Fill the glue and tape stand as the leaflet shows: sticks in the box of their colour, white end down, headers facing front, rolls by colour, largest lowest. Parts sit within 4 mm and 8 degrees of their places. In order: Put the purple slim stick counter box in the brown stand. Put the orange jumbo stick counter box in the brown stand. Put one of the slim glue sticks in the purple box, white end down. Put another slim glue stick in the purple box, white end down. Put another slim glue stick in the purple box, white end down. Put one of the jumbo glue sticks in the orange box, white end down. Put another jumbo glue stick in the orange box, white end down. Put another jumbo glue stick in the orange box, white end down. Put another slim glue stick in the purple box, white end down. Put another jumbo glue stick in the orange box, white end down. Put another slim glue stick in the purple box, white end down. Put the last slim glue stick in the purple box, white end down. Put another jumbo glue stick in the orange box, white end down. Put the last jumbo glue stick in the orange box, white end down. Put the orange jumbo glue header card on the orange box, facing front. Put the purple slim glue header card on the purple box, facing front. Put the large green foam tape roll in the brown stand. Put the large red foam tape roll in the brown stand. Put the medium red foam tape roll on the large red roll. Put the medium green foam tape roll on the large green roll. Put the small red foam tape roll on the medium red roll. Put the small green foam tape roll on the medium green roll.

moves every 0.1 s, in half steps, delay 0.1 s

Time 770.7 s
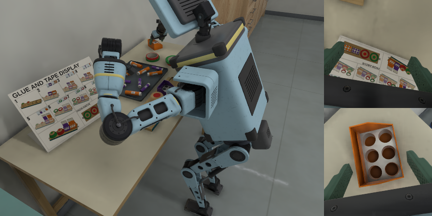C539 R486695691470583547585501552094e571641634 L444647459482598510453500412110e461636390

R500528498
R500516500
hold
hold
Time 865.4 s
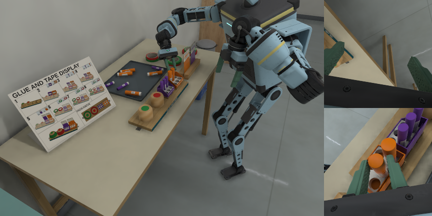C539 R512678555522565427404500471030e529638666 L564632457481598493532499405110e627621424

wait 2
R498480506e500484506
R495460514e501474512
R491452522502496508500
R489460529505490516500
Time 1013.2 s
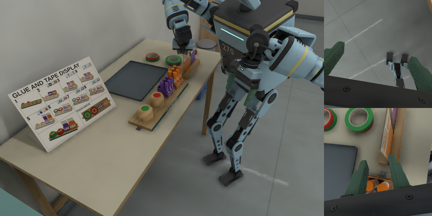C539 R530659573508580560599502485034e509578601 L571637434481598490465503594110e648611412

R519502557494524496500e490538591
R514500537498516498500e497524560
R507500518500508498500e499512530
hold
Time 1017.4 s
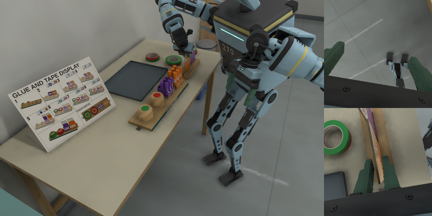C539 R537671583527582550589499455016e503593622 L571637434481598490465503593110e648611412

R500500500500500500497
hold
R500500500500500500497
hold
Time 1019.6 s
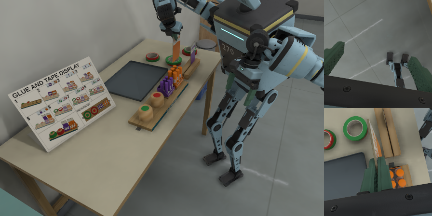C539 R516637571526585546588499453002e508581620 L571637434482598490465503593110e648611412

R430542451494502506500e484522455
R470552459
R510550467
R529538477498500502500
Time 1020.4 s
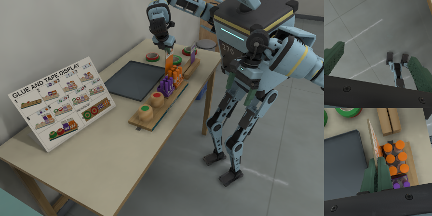C539 R508650557523587543588500452002e504587607 L571637434481598490465503593110e648611412

hold
hold
R502504500
R504506498
R504508498
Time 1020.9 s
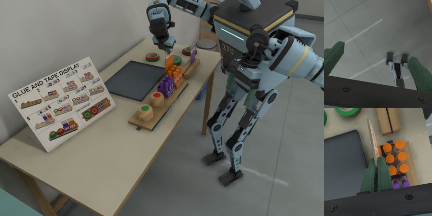C539 R508651557523587543588500452002e504587607 L571637434481598490465503593110e648611412

R504508498
R502508500
R500508502
R500508506
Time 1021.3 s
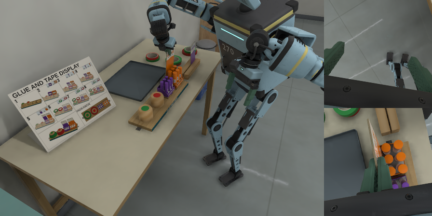C539 R509652556523587543588500452002e504588606 L571637434481598490465503593110e648611412

R500506508
R496508502502498498500
R494512496508498496500
R496514492510500494500
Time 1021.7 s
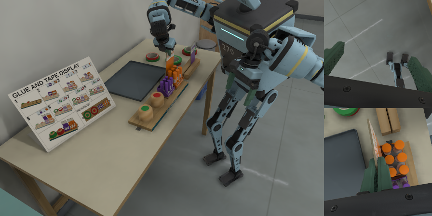C539 R508654557523587543588500452002e503589607 L571637434481598490465503593110e648611412

R496516490510500496500
R496518490510500496500e498508468
R498518490508500496500
hold
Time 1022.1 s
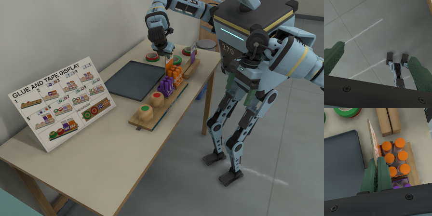C539 R507657555527583549588500452002e502591600 L571637434481598490465503593110e648611412

R500504498
R500500500500500500500
hold
hold
R498510500
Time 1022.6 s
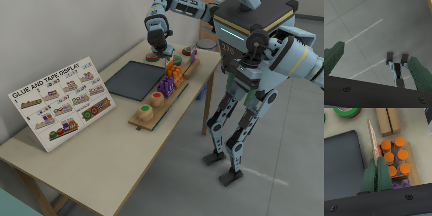C539 R507659554528582550588500452002e502592598 L571637434481598490465503594110e648611412

R498520500500500498500
R500524500
R500526500498500498500
R498522500
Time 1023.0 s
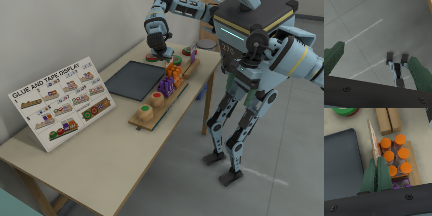C539 R507663554528582550588499452002e502594598 L571637434481598490465503593110e648611412

R498516500
R500508500500500498500
R500504500500500498512
R500502500
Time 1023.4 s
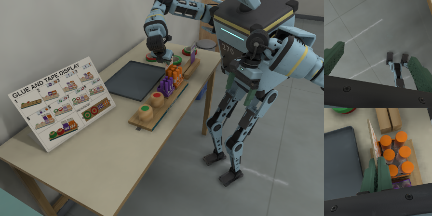C539 R506666554529582550588498452004e501597598 L571637434481598490465503593110e648611412

hold
hold
hold
hold
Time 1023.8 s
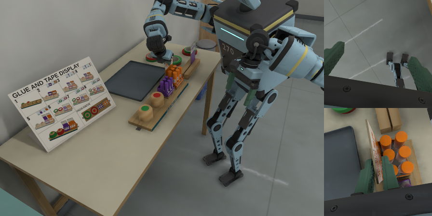C539 R506666554529582550588497452014e501597598 L571637434481598490465503593110e648611412

R500484500
R500466500
R500448500498500502500e508470510
R500442500496500502500e511464514
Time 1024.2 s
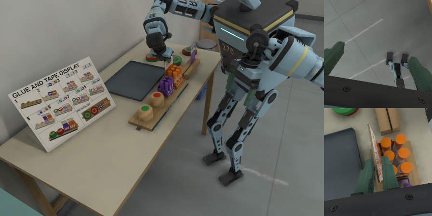C539 R506661554529582549588497452014e501595598 L571637434481598490465503593110e648611412

R498450498486500507500e511466527
R496464494479500513500
R496482496477500513500
R496488496479500513500
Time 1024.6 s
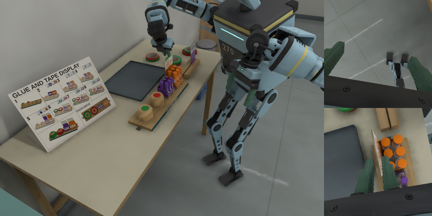C539 R506652553523589539588498453014e503588604 L571638434482598490465503594110e648611412

R498496496484500509500
R498498496490500506500
hold
R500500500498500500500
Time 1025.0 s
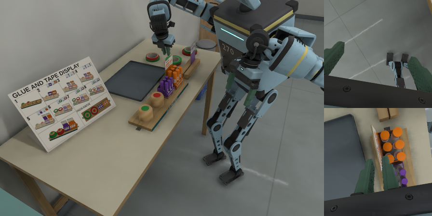C539 R505651553517594530588499453014e504587610 L571637434481598490465503593110e648611412

hold
hold
B500501499
B501505498
B502510495
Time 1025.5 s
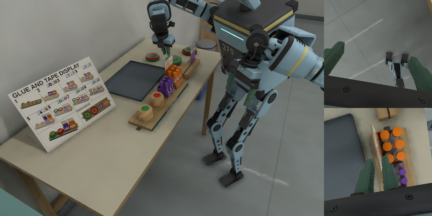C539 R505651553517594529588498453014e504587611 L571637434481598490465503594110e648611412

B503515493
B505520491
B506525489
B506528486
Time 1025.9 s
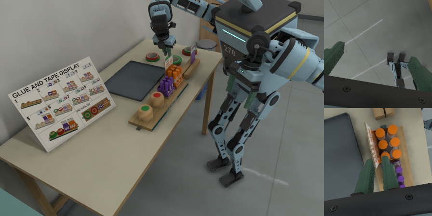C539 R507651549518594529587498451014e507587607 L570637429481598490467503594110e646611405

B507531485
B507533484
B508535483
B508536483
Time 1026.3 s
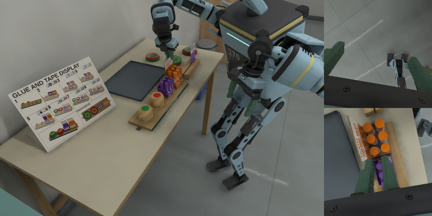C539 R510651541519594528585498447014e513587599 L568637418481598491471503596110e643611391

B508536483
B508535483
B508534483
B507532484
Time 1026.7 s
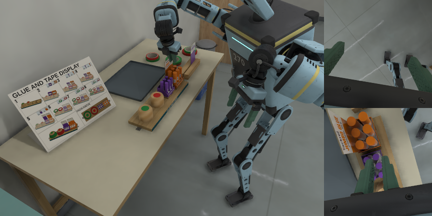C539 R514651531521594527582498443014e519587589 L565637405480598492476503597110e638611374

B507529486
B506525488
B505521490
B503517492
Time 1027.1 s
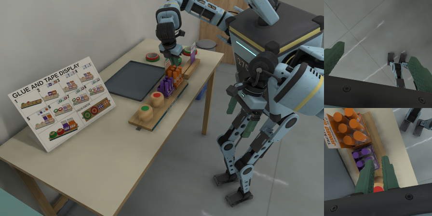C539 R516651522522594526580498439014e524587580 L562638395480598493480503598110e634611360

B502513494
B502508496
hold
R498500502
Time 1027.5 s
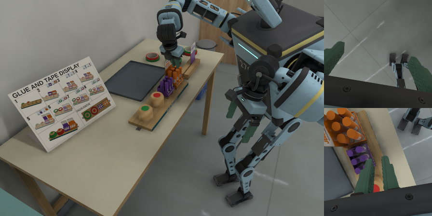C539 R517650518522594526578498438014e526587576 L560637390480598494482503598110e631611354

hold
hold
hold
hold
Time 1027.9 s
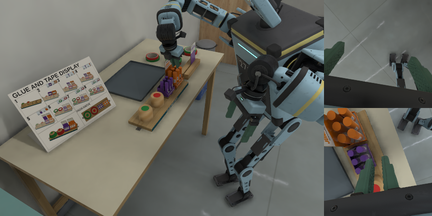C539 R517650519522594526578498438014e526587576 L560637391480598494482503598110e631611354

hold
hold
hold
hold
R500500502496496502520
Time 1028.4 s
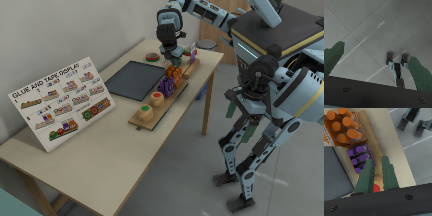C539 R517650519522594526578498438014e526587576 L560637390480598494482503598110e631611354

R502500510490492504500
R512500535486490507500
R521500565484490509500
R528500585484490509500
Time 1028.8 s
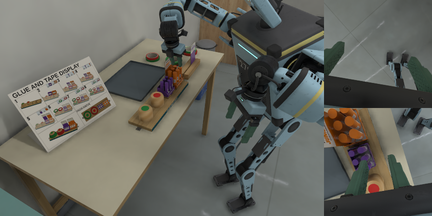C539 R519651524517597520582497443034e528587583 L560638390480598494482503598110e631611354

R532500593488492507500e555522614
R533500595492494504500e563528609
R531500595492494504500
R531502597494494504500
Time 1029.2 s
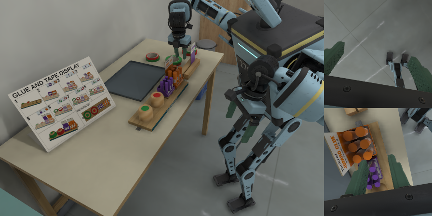C539 R526651544511599511586496448034e540592608 L560637390480598494482503598110e631611354

R533502597494494504500
R535504596494496502500
R533506597496496502500
R533508597498496502500
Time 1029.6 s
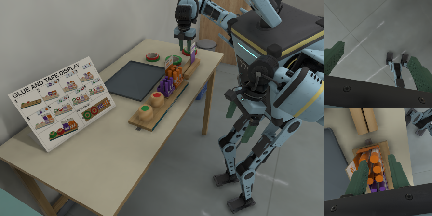C539 R533652565507600505588496452034e558607628 L560637390480598494482503598110e631611354

R533510597498496502500e598584545
R533512597496496502500e608570535
R535512598496496502500e617550524
R535512598e615532517
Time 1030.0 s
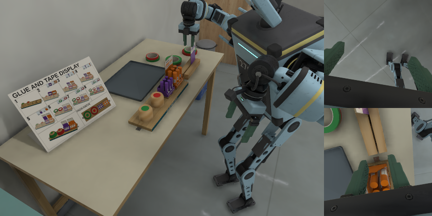C539 R540655585504600502589497455034e581626638 L560638390480598494482503598110e631611354

R533510597498498500500e614512507 Le498500500
R530512589498496500500e604496499
R528510577498496502500e590488494
R519508557e564480493
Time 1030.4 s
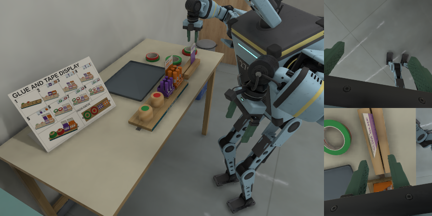C539 R547658605502600500590498458034e606630640 L560637390480598494482503598110e631611354

R512506537e544480496
R505502520e520488497
hold
hold
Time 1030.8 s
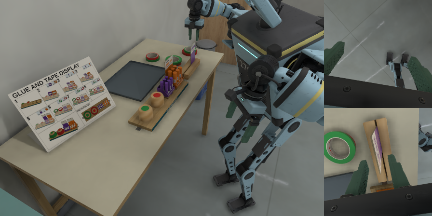C539 R550659612502600499591498458034e616626639 L560638390480598494482503598110e631611354

R500500500
R500504500
R502516496500502500500e510488500
R504528492e520476499
